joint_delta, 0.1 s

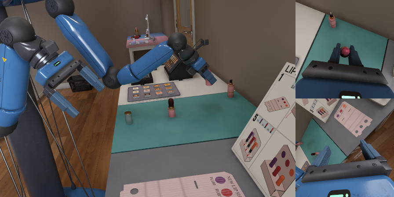R joints -19 22 128 10 -112 -158, 537 -21 246, 51 35 -79, 15 -94 -31, 94. L joints 28 24 97 -17 -87 -156, 576 551 133, 35 52 -78, 83 -56 0, 28. Torso joints 645. Base. Camera 1041 -316 447, -65 67 -36, 74 66 -11

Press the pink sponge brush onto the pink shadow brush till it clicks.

R500500499500500500500 L543540435504526501472 B500500500
